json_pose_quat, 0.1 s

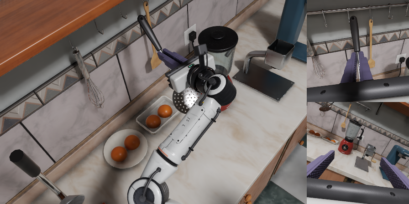R 438 -329 290, 67 74 -7, 73 -63 27, 128. L 644 423 470, 83 52 -22, 54 -84 7, 8. Camera -4 385 1017, 64 10 -76, 0 -99 -13
{"right": {"position": [0.438, -0.329, 0.290], "rotation": [0.191, -0.622, -0.385, -0.655], "gripper": 0.128}, "left": {"position": [0.644, 0.423, 0.470], "rotation": [0.151, -0.743, -0.241, -0.607], "gripper": 0.008}}

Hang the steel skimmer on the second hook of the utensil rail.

{"right": {"position": [0.437, -0.329, 0.290]}, "left": {"position": [0.625, 0.446, 0.507], "rotation": [0.195, -0.750, -0.286, -0.564], "gripper": 0.000}}
